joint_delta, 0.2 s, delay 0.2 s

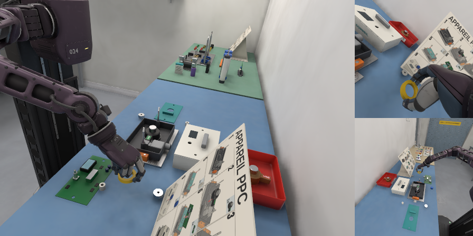R joints 96 61 -119 92 70 -33 35, 558 -297 940, 0 0 -100, 98 18 0, 39, tips 12 13 104, 20 65 106, 5 64 105, -8 34 50, -18 33 45. Torso joints 707. Base. Camera 806 -632 1358, -31 80 -50, 90 42 11

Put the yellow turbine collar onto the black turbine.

R548471524647399377689485t501518497i499491499m500492498r500501499l500501498 T497 B500500500
